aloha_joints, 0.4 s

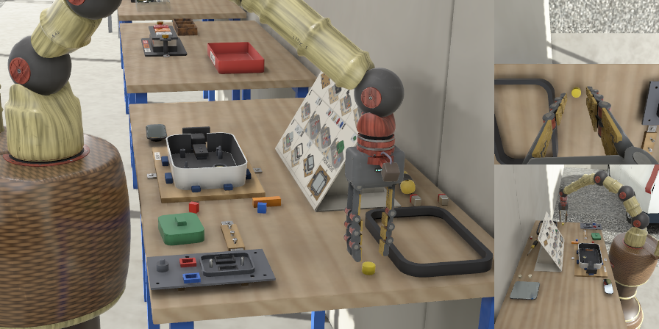R joints 60 42 20 62 0 56 -130, 402 -640 54, 0 -1 -100, -94 34 0, 42. Torso joints 229. Base. Camera -467 -1617 658, 50 80 -33, 85 -53 1
[1.044, 0.736, 0.352, 1.076, -0.006, 0.970, -2.267, 0.32, 0.229, 0.000, 0.000, 0.000]

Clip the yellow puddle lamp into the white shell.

[1.048, 0.766, 0.363, 1.067, 0.008, 0.944, -2.278, 0.32, 0.229, 0.000, 0.000, 0.000]
